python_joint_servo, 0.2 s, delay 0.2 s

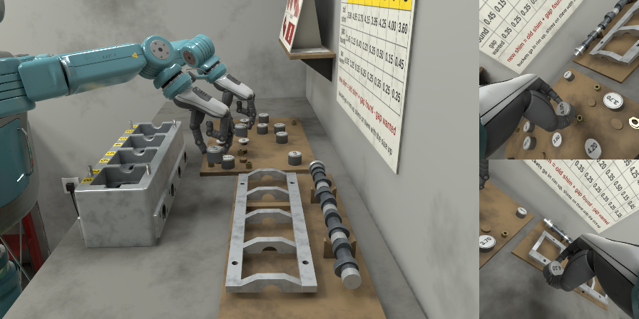R joints 115 7 -97 58 71 -71 59, 699 -38 122, 1 0 -100, 100 -5 1, 17, tips 15 25 124, 16 70 125, 6 45 63. L joints 105 29 -82 65 66 -67 36, 724 201 99, 2 0 -100, -100 5 -2, 17, tips 16 -25 124, 15 -69 125, 6 -45 62. Torso joints 204. Base. Camera 876 -851 430, -14 92 -38, 99 13 -4
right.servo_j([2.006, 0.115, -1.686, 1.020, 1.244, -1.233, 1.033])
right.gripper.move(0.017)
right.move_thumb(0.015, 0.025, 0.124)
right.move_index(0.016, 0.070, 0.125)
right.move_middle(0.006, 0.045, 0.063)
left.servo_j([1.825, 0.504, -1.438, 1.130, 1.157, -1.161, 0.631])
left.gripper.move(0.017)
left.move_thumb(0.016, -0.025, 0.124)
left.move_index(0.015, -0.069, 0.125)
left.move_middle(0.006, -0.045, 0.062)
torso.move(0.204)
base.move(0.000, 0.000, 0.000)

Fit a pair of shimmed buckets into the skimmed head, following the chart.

right.servo_j([2.007, 0.118, -1.686, 1.026, 1.243, -1.234, 1.035])
right.gripper.move(0.002)
right.move_thumb(0.016, 0.036, 0.121)
right.move_index(0.017, 0.058, 0.123)
left.servo_j([1.826, 0.504, -1.438, 1.132, 1.157, -1.163, 0.633])
left.gripper.move(0.002)
left.move_thumb(0.017, -0.037, 0.121)
left.move_index(0.017, -0.057, 0.122)
base.move(-0.002, -0.004, 0.000)
